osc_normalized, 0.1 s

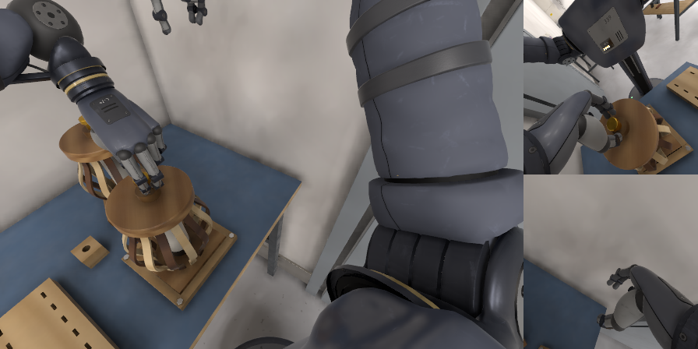R 596 -238 453, 0 0 -100, 33 -94 0, 58, tips 15 10 125, 24 83 126, 6 84 126, -10 40 66, -22 39 59. L 442 -47 283, 1 1 -100, 97 24 1, 36, tips 15 -21 125, 24 -72 126, 7 -72 125, -10 -41 63, -22 -39 58. Base. Camera 113 -49 570, 53 -42 -73, -62 -79 0

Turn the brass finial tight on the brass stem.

[0.000, 0.000, 0.000, 0.000, 0.000, 0.000, -0.22, 0.000, 0.000, 0.000, 0.000, 0.000, 0.000, 0.000, 0.000, 0.000, 0.000, 0.000, 0.000, 0.000, 0.000, 0.000, 0.001, 0.004, 0.006, 0.000, -0.008, 0.313, 0.27, 0.000, 0.000, 0.000, 0.000, 0.000, 0.000, 0.000, 0.000, 0.000, 0.000, 0.000, 0.010, 0.000, 0.000, 0.000, 0.000, 0.000, 0.000]
